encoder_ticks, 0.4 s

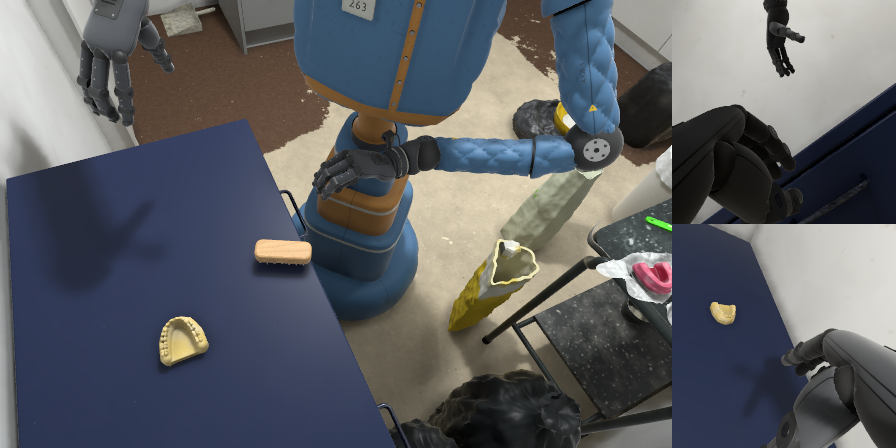R joints 83 61 -67 124 -117 86 -121, 474 -264 1206, 0 0 -100, 100 0 0, 96, tips 17 -13 122, 29 106 123, 6 107 125, -18 107 121. L joints 35 39 -96 112 -79 -44 116, 363 -11 969, 58 -57 -58, -42 40 -81, 18, tips 17 -30 123, 25 -64 124, 6 -66 124, -14 -67 121. Torso joints 492. Camera 840 150 1632, -52 -14 -85, -36 93 7
2992,2747,1286,3458,717,3032,671,96,17,-13,122,29,106,123,6,107,125,-18,107,121,2445,2487,961,3319,1149,1547,3373,18,17,-30,123,25,-64,124,6,-66,124,-14,-67,121,492

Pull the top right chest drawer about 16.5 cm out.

2992,2747,1286,3458,717,3032,672,96,17,-13,122,29,106,124,6,107,125,-18,107,121,2445,2391,958,3151,1059,1554,3490,24,17,-26,123,25,-67,124,6,-67,124,-15,-68,121,492
